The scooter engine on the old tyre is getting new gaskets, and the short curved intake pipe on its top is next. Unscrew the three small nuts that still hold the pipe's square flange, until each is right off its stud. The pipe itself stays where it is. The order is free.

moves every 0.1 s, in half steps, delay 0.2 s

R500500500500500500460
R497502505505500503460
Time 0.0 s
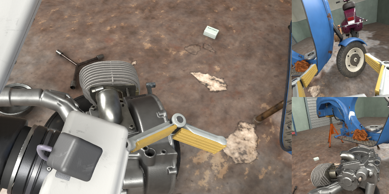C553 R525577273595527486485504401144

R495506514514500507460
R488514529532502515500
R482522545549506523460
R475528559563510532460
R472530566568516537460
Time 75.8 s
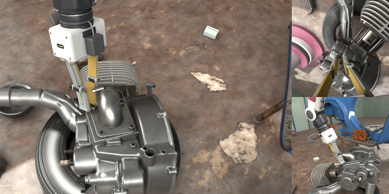C553 R480637351512593466559520578018

R497498488496374526500
R499496486496366528500
R501496487496370528500
R502498489497400521510
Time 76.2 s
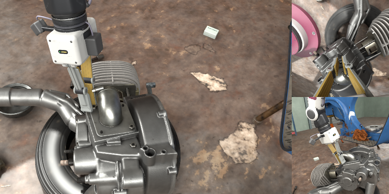C553 R479637350518595474509525596013

R501498496497442513505
R500500500498498500500
R499502506500554490500
R500502508501598479500
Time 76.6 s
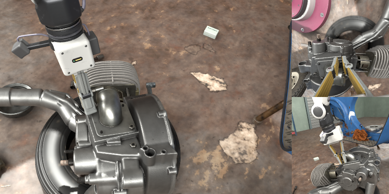C553 R480637348519597483456524587023

R499502513504626472500
R501502512504634472500
R503502512504628472500
R502502510504598481489
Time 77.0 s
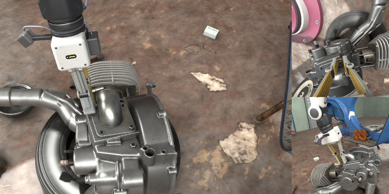C553 R480637350518595474508525596018

hold
R500502500500500500500
R497500495498444511500
R496500491499400521500
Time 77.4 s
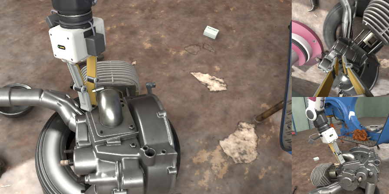C553 R480637351513593467556521580013

R495498489496372528500
R497498486495366530500
R499498488494370528500
R500498490497400521510
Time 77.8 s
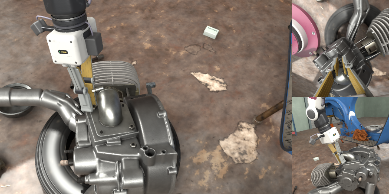C553 R480637350518595473518524595013

R501500494497442513505
R500502500498498500500
R499502504500554490500
R498502509503598479500
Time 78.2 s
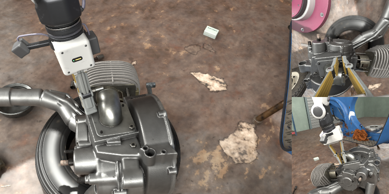C553 R480637348519597482457525587023

R499502513504626474500
R501502512504632472500
R503502512504626474500
R502502508503598479489
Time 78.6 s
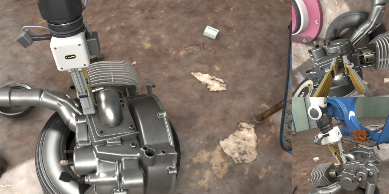C553 R480637350518595474508525596018

hold
R500500500500500500500
R497500495499444513500
R496498491497400521500
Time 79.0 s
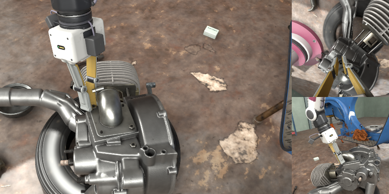C553 R480637351513593467557520579013

R497498488496372528500
R499498486496366528500
R501498487496372528500
R500498490497400521510
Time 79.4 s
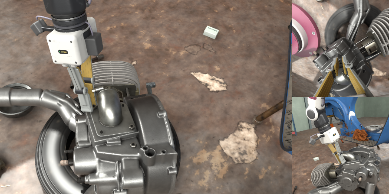C553 R480637350518595474508525596013

R501498494497442513505
R500500500498498500500
R499502506500554490500
R498502511501598479500
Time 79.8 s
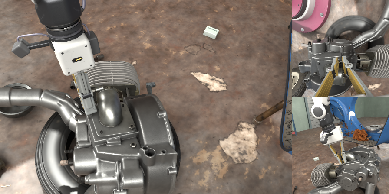C553 R480637348519597483457524587022

R499502513504626474500
R501502512504632472500
R503502512504626474500
R504502509503600479500
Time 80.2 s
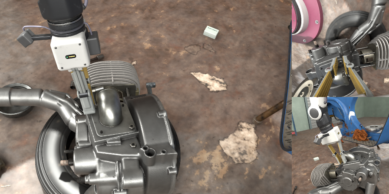C553 R480637350518595474508525596018

R501502506501560487500
R500502502501528494500
hold
hold
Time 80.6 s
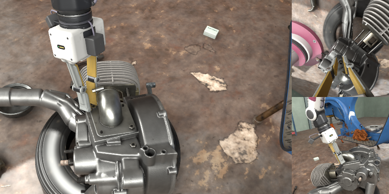C553 R480637351512593467558521579018

R502500500
R502500500500498500489
R502500500500496500500
R501500498500486502500
R499500496500454510500
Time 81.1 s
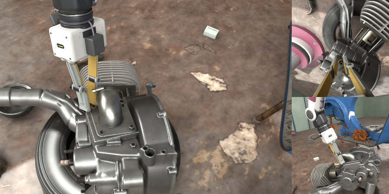C553 R480637351512593466560520578018

R498498492498418517500
R497498488495384524500
R497496486494368528500
R499496488494368528500
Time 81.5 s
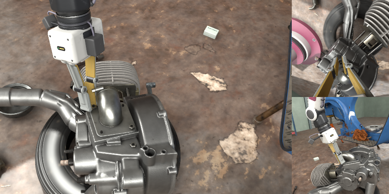C553 R480637350516594470536523591013

R502496489496382526510
R503498493496422517505
R501500498497468507500
R499500504499528494500
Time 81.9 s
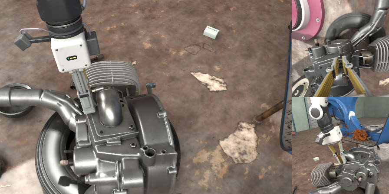C553 R479637348519596481466525591013

R498502509500576484500
R498502511500614475500
R501504512501632471500
R503502512502632473500
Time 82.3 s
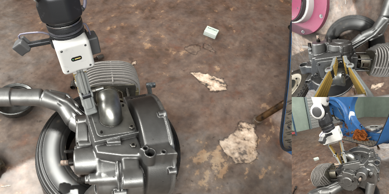C553 R480637349519596478479526594018

R502502510503616477489
R501502506501576485500
R501502504501530494500
R498500499499472504500
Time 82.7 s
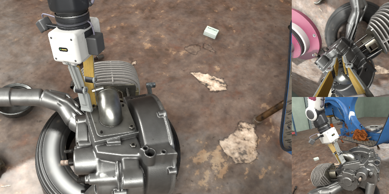C553 R480637351513593467549523584013

R494498493500426516500
R496498491500388525500
R497498488499368529500
R499498486498366527500
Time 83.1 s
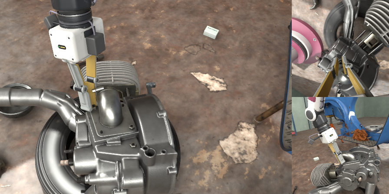C553 R480637350515594468537524589013

R499498488498378525510
R500498492498416517505
R499500496498460509500
R499500502499522496500
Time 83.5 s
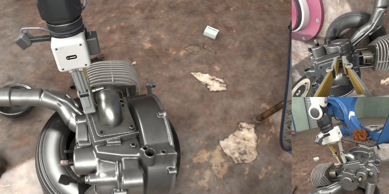C553 R480637348520596481467525591013

R497502507503572485500
R498502511504610474500
R499504513503630470500
R501502512503630470500
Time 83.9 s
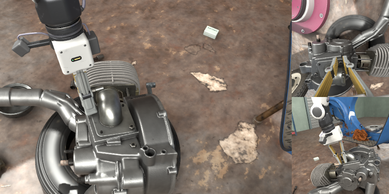C553 R480637349520596479478526594018

R503502512502618473489
R501500506502580481500
R500502502500536492500
R500500498501478504500
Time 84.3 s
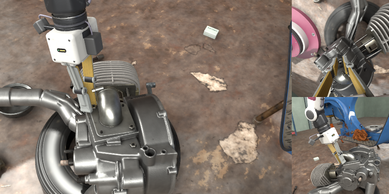C553 R480637351516593467548522585018

R499500494499430515500
R498498490498392525500
R497496488497370530500
R499496488495368532500
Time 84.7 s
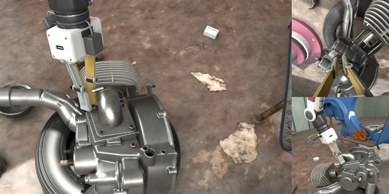C553 R480637351516593468545522586013

R501496487496376528510
R502498491495414522505
R501498496496456511500
R500500502500518498500
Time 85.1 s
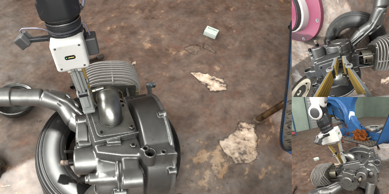C553 R479637348520596481468525591013

R497502507503568485500
R498504511502608475500
R499504513503628470500
R501502512503630469500
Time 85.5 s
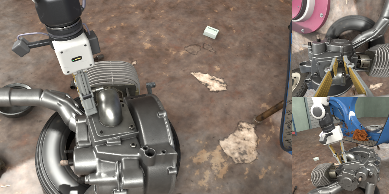C553 R480637349520596479476525594018

R503502512503622470500
R502502508501588479500
R501502504502550489500
hold
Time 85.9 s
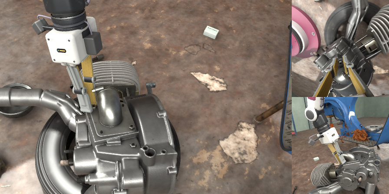C553 R480637351516593467547522585018

hold
hold
R502500500500496500489
R502500500500488502500
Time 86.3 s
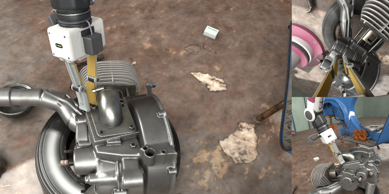C553 R480637351514593465559520578018

R499498496498456509500
R496498493498422517500
R496496491498390525500
R497496488497372531500
